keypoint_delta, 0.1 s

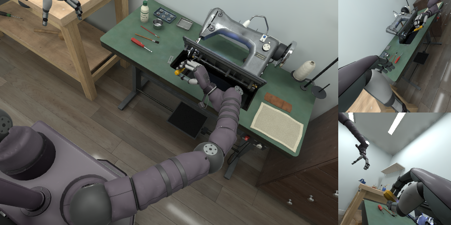R 155 762 648, -74 40 54, -20 -89 40, 16, tips 14 24 140, 20 56 141, 5 55 140, -13 52 136, -27 53 121. L -351 622 742, 0 100 0, -87 0 -49, 114, tips 15 25 137, 21 -109 140, 4 -110 141, -13 -110 136, -28 -109 119. Camera 1646, 12 87 48, 99 -14 0

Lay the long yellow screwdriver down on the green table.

R498491505501502495504529484t498532489i500484493m500488494r500496498l500500500 L500500500t500500501i500500500m500500500r500500500l500498499
